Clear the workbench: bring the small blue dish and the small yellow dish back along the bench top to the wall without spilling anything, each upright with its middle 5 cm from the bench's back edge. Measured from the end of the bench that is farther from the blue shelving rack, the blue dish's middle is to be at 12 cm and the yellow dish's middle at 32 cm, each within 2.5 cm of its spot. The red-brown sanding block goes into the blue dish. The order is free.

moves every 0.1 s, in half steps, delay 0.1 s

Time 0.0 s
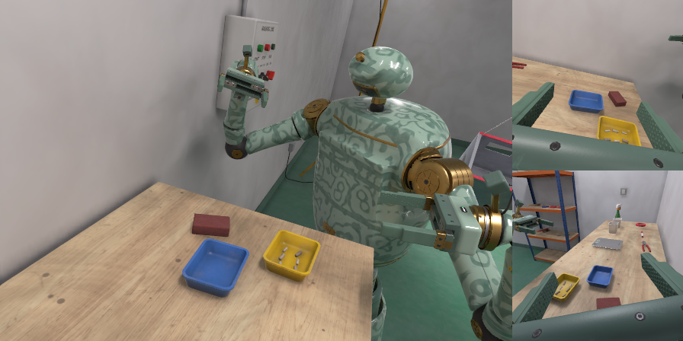C524 R498550479502513401402479495110e499612552 L560567377406513530531501595110e640623380

hold
R502492501e502484532 L502492501e514488500
R505476503499500502500e505452576 L503476502e537464502
R507460504e511422599 L505460503499500502500e547442501
R505454503e516412592 L505454503e544434501
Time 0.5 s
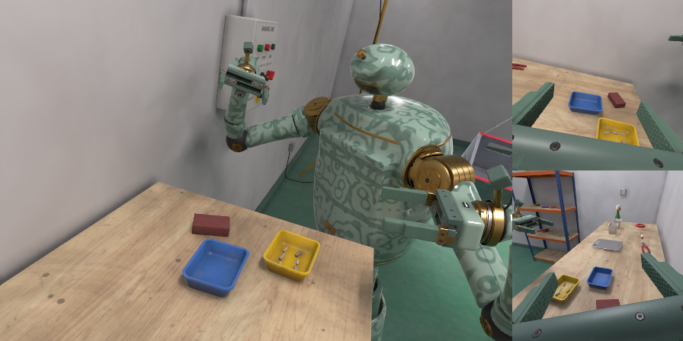C524 R498545479502513401403478495110e500603565 L561562377406513530531502595110e646616380

R500462500e521418577 L500462500500500500500e536440503
R497478498501500498500e518434561 L497478498e528454504
R504498500500500500500 L507492504e496502500
R504496505 L511480509498500503500
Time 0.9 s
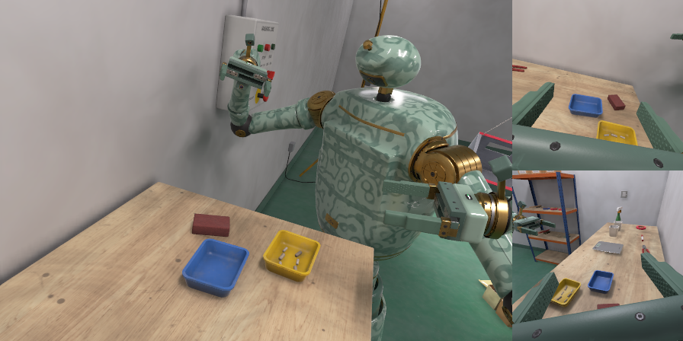C524 R499542478503513401403478494110e502597571 L560560377406513531531501595110e650610380

R502496501 L507490504
hold
R501498503
R506498501499498497460
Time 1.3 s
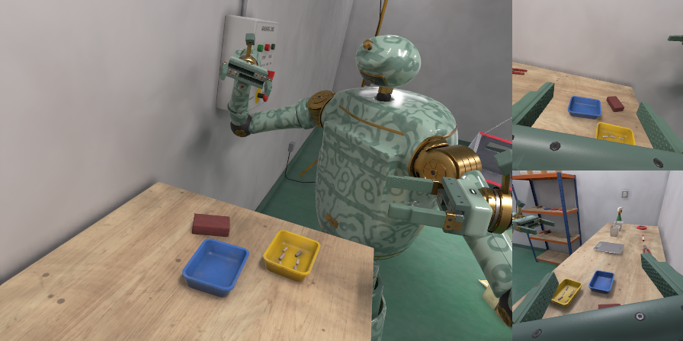C524 R499542478503513401403478494110e501596571 L561559377406513530531502595110e649611380

R525490497500492488460 L501498503
R549482486501484479460
R566480466507482474460
R577480452515484472460
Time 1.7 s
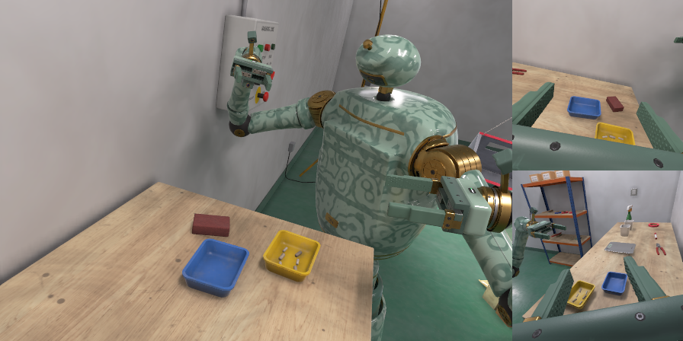C524 R507539475514514402401492485038e498594565 L561558378406513530531502595110e649611380

R582482440522492476485
R580486432526498481500
R574496423530504486500e471416411
R565504418532510490500e481410406
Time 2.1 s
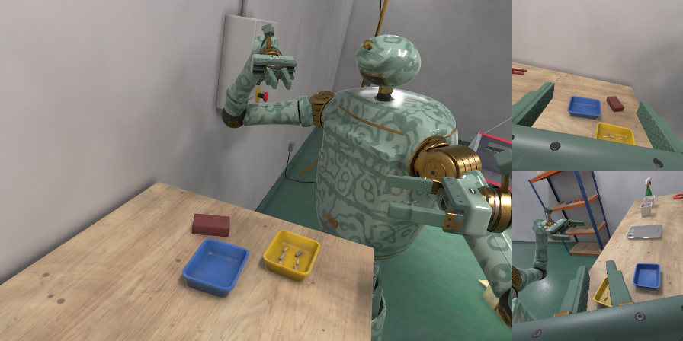C524 R524536460520530407402510483023e491579548 L561558378406513530531502595110e649611380

R557512416534514495500
R548520415533516500500
R540530414534518502500
R528538414533520504500
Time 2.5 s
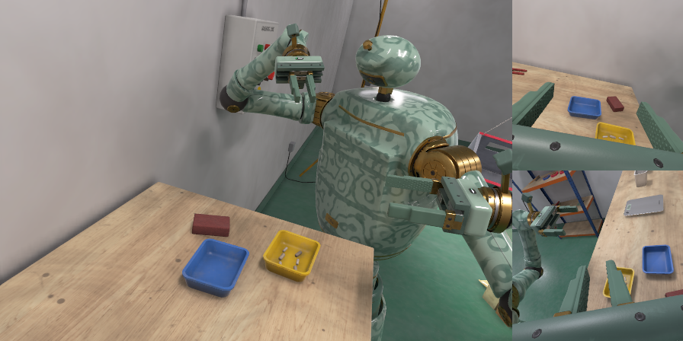C524 R534541442510552415401514497023e492560529 L561558378406513530531502595110e649611380

R518550415531520507500
R508558415528520508500
R497566418524518510500
R487574423521518511500
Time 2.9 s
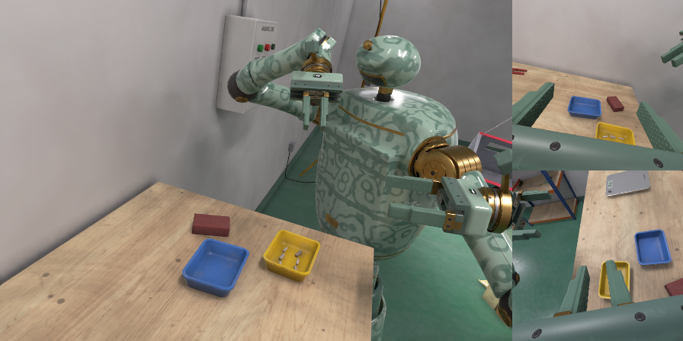C524 R536553424496569428401508514023e498549513 L561558378406513530531502595110e649611380

R476580429519516512500
R468582435514512511500e523520451
R461586442510510514500e518534459
R456588449506508513500
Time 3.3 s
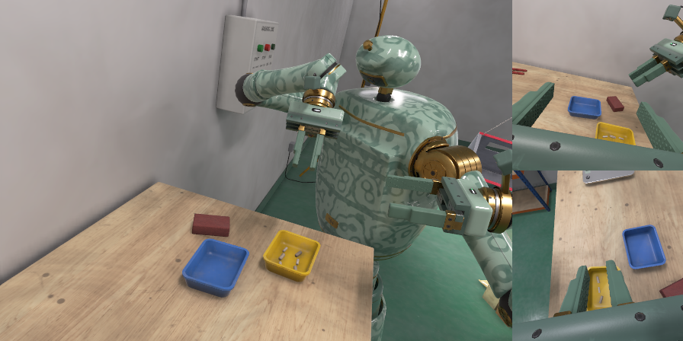C524 R530571410483576438403497524023e504552503 L561558377406513530531502595110e649611380

R453590454504504512500
R448590458500502512500e503534488
R443590462498502511500
R442588468497500512500e498538499
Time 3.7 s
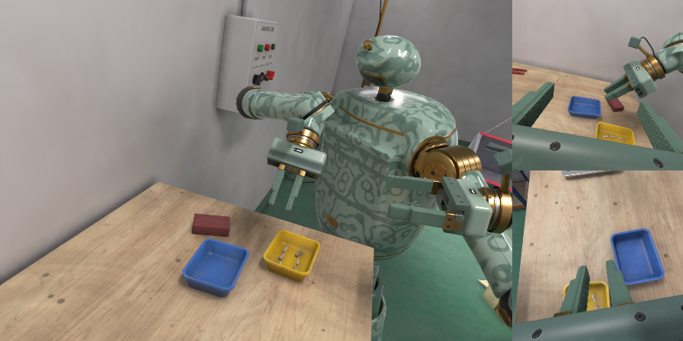C524 R519590400475575439404489526023e505560499 L561559377406513530531502595110e649611380

R446582473495498511500e498536503
R450574478495498508500
R457562485494498506500
R467548489495498504500
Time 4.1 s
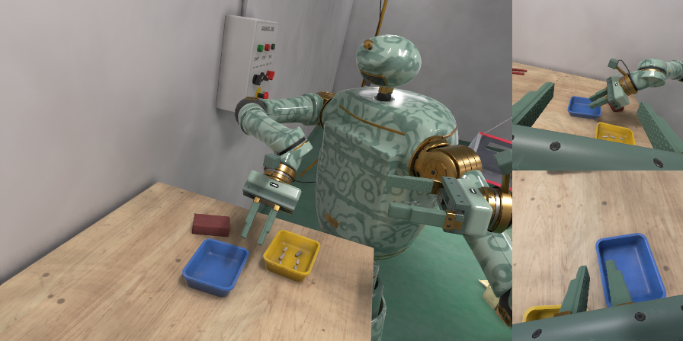C524 R509605395471572437405484526023e505568500 L561558377406513530531502595110e649611380

R480526495498498503500
hold
R501500503499500502500
R502500501
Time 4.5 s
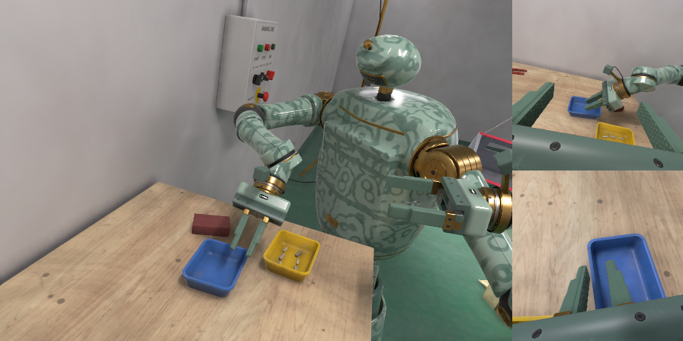C524 R506608394470570436405482525023e505571500 L561558378406513530531502595110e649611380

hold
R501504498
R500522493e504502493
R497540489500502500500e508504486
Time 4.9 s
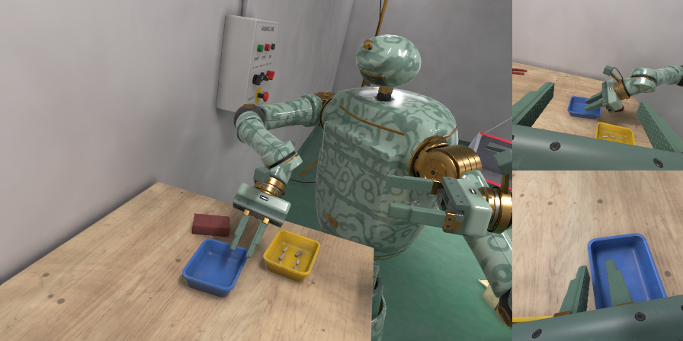C524 R506611394470570436405482525023e505571499 L561558378406513530531502595110e649611380

R497548486e511516486
R499546487
R499538490 L502498501
R498528492
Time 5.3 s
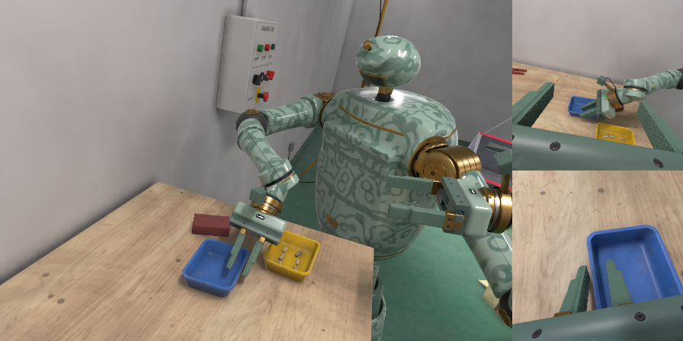C524 R505620391469570436405482526023e508576497 L561558377406513530531502595110e649611380

R500514496
hold
hold
R499500502
R499500502500500500496
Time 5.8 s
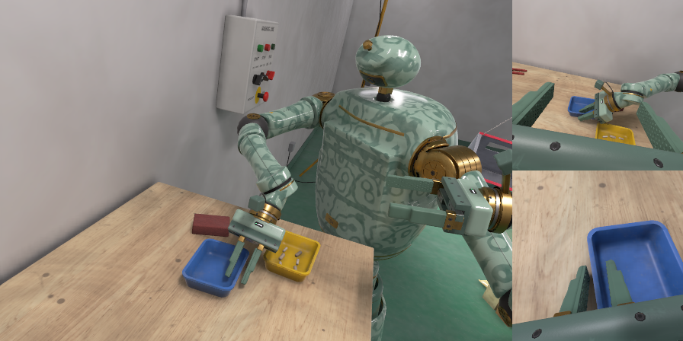C524 R505622390469570436405482526023e508577496 L561558377406513531531502595110e649611380

hold
R502498501500500500496
hold
R500498500500500500496
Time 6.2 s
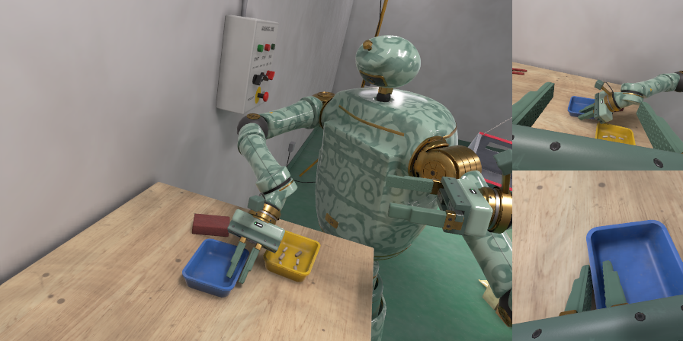C524 R505622390469570436405482526015e508577496 L561558377406513531531502595110e649611380

hold
R500498500500500500497
hold
R502498501500500500497
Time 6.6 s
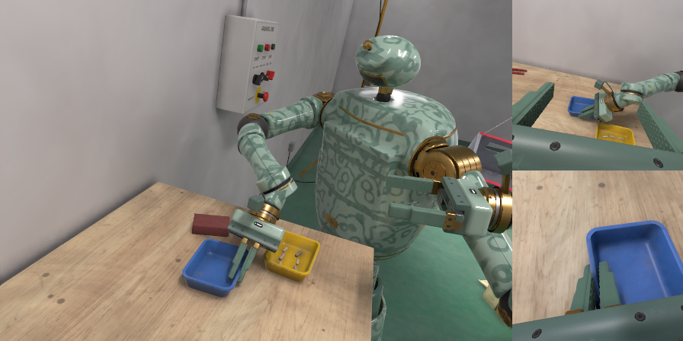C524 R505622390469570436405482526007e508577496 L561558377406513531531502595110e649611380

hold
R496498502
R476498508
R454498514500502500500
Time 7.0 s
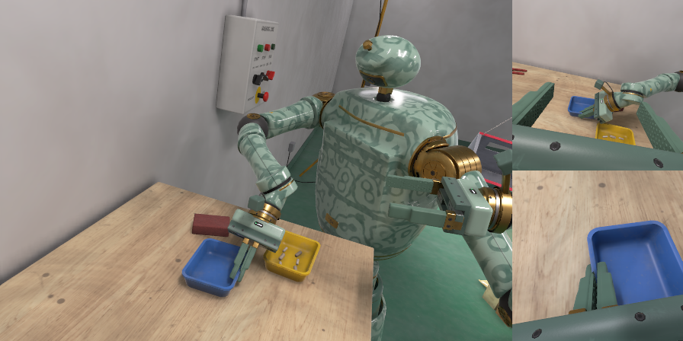C524 R505622390469570436405482526002e508577497 L561558377406513531531502595110e649611380

R431498520
R415498527500502500500
R403498531500504500500
R400500532
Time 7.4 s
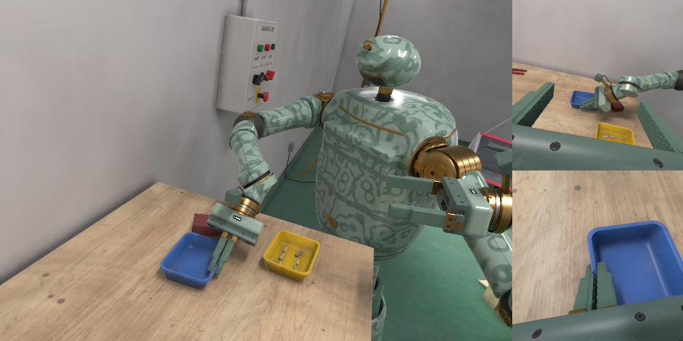C524 R489622395468571437405482528002e503577503 L561558377406513531531502595110e649611380

R401500535
R404498541499502502500
R415498558499504502500
R428498573500504500500
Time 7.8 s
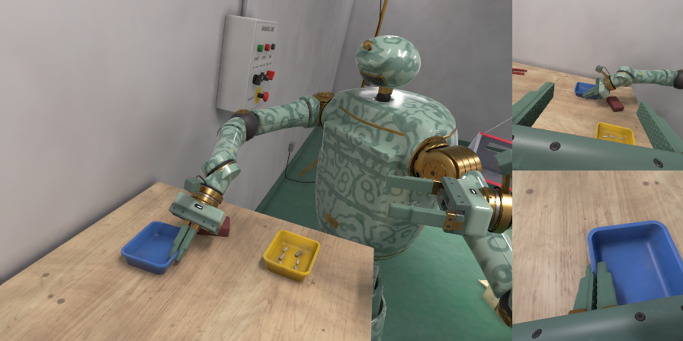C524 R466622405467570437406482530002e499578510 L561558377406513531531502595110e649611380

R448500590
R466500599500502500500
R480500603500504500500
R487500605
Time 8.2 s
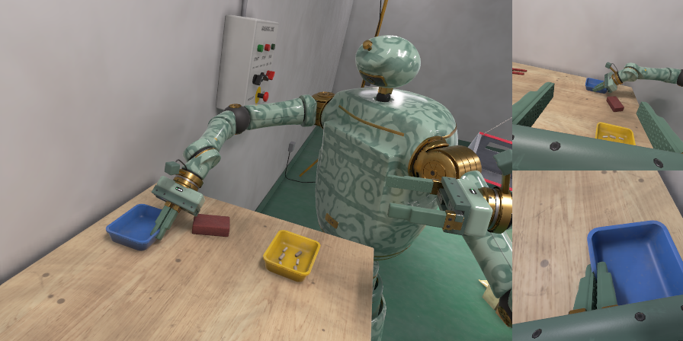C524 R458622422466570437407482531002e493578530 L561558377406513531531502595110e649611380

R489500601
R490500595
R492500580
R495502565
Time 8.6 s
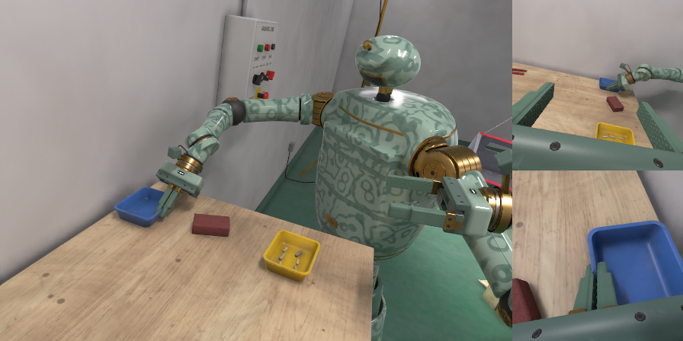C524 R455622443465570438407482532002e491578550 L561558378406513531531502595110e649611380

R497502550
R497502538500502500500
R497502520
hold
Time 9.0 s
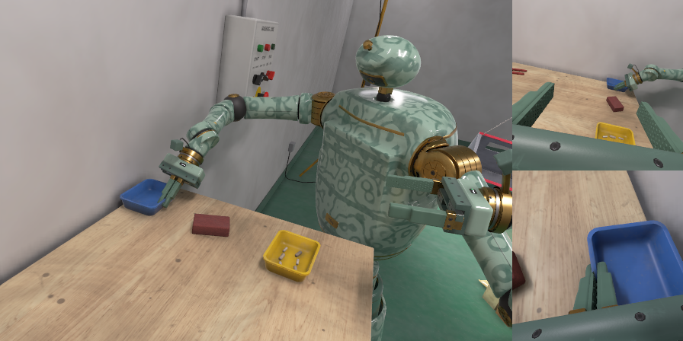C524 R454622453465570438407482533002e492578557 L561558378406513531531502595110e649611380

hold
R500502500500500500522
hold
hold
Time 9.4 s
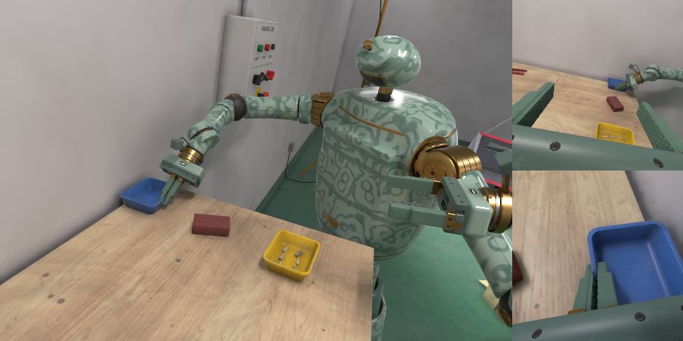C524 R454622454465570438407482533024e492578557 L561558378406513531531502595110e649611380

hold
R503494499
R506476499e497478498
R510454495499498497500e496468500
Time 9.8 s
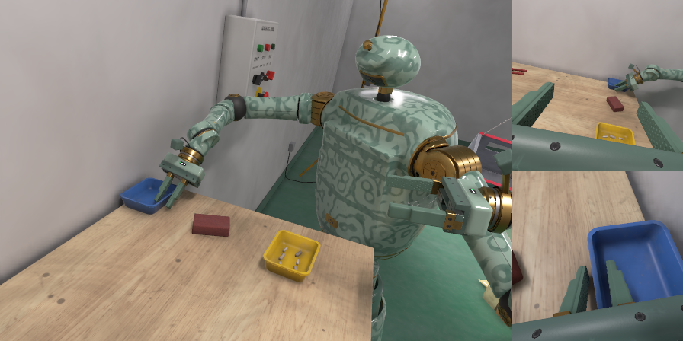C524 R454621453465570438407482533024e492576557 L561558378406513530531502595110e649611380

R526436488499494490500
R545428481502488482500
R565436468501488479500
R581448456501490479500
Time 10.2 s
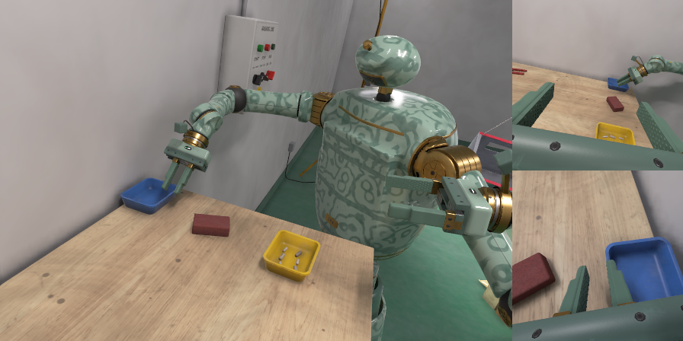C524 R463607449476573436404492527024e491569555 L561558378406513530531502595110e649611380

R592460454505490477500
R594464455506490475500
R594468455508494476500
R595470458511498479500
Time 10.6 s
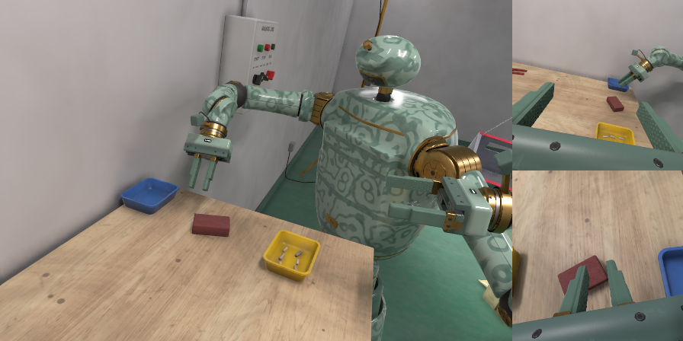C524 R483599439493579438403508521024e490564545 L561558378406513530531502595110e649611380

R595472458513502482500
R594476459515506488500
R593482461513510494500
R593486464513514501500
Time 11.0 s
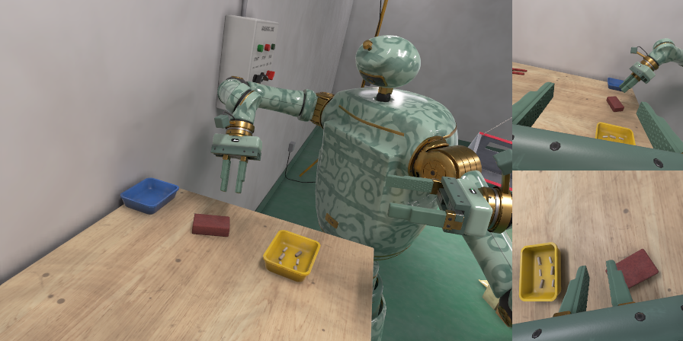C524 R503595430498585447405515527024e492557531 L561558377406513530531502595110e649611380

R596496468512516507500
R595504469509514513500
R593514471504512517500
R591522474498510522500
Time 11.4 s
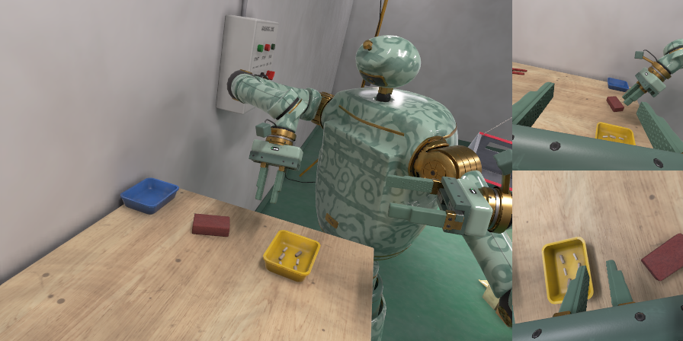C524 R523595423485587454407504537024e498549514 L561558377406513530531502595110e649611380

R591532479493506526500
R588536480489502526500
R580536482485498524500
R569534484485496524500
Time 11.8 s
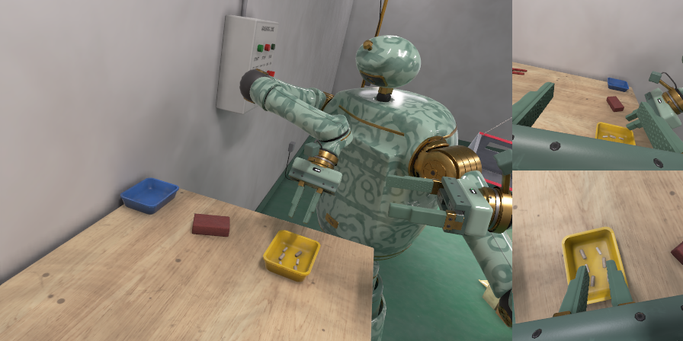C524 R541603419468579448409490540024e509546498 L561558377406513530531502595110e649611380

R557532488486494519500
R545526493489494514500
R524514499493496507500
R507502500
